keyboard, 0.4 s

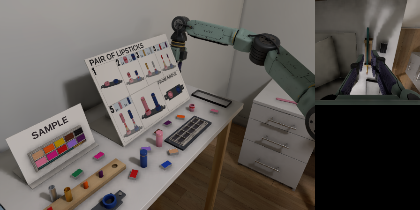R 84 478 1068, -10 98 -14, 59 17 79, 20. Base. Camera 529, 1 51 86, 100 -2 0

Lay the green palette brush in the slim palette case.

> f3 s1
